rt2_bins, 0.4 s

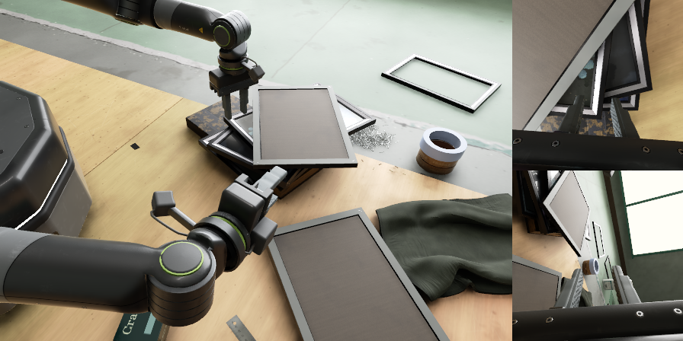R 629 234 274, 2 97 -24, 15 23 96, 40. L 377 534 145, 0 0 -100, -46 -89 0, 36. Camera 771 -75 647, -34 62 -70, 88 48 0

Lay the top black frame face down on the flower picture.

0 128 128 153 128 128 128 163 128 128 153 128 128 128 172
